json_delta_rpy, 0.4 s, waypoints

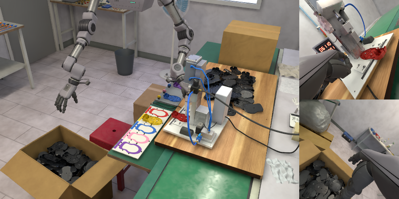R 641 -77 51, -1 -11 -99, 100 -9 0, 96, tips 15 -12 123, 26 105 124, 5 106 125, -16 106 122, -40 102 103. L 327 570 87, 20 31 -93, -53 -77 -37, 0, tips 32 -78 95, 26 -111 121, 5 -41 64, -11 -37 59, -27 -36 54. Base. Camera 1657 929 963, -77 -36 -53, -44 90 2

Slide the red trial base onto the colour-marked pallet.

{"right": {"position": {"x": 0.3, "y": 0.1, "z": 0.2}, "rotation": {"roll": 0.0, "pitch": -0.1, "yaw": 0.0}}, "left": {"position": {"x": -9.1, "y": -50.4, "z": 20.4}, "rotation": {"roll": -6.2, "pitch": 3.8, "yaw": -5.3}, "thumb": {"thumb_x": 0.3, "thumb_y": 0.3, "thumb_z": 0.1}, "index": {"index_x": -0.4, "index_y": -0.1, "index_z": 0.0}, "middle": {"middle_x": 0.0, "middle_y": 0.3, "middle_z": 0.0}, "ring": {"ring_x": 0.4, "ring_y": 0.3, "ring_z": 0.6}, "little": {"little_x": 0.1, "little_y": 0.0, "little_z": -0.1}}, "base": {"forward": -0.1, "left": 0.0, "turn_left": 0.0}}
